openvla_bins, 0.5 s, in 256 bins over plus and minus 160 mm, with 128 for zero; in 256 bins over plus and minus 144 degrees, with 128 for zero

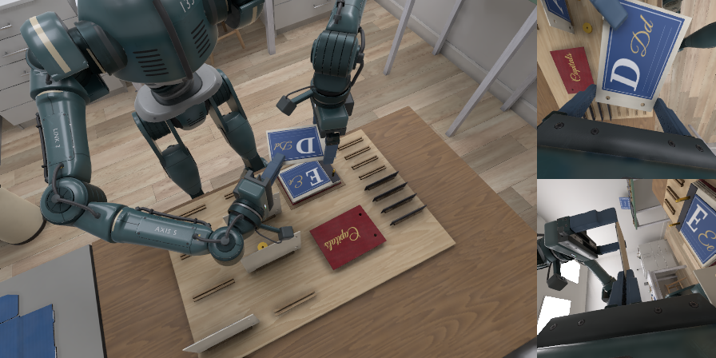R 22 -39 612, 47 -78 42, 7 50 86, 3. L 118 -88 625, 7 51 86, -11 -85 51, 99. Base. Camera 700, -8 -50 -86

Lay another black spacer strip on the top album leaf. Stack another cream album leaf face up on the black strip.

128 128 128 128 128 128 60 128 128 128 128 128 128 217 128 128 128
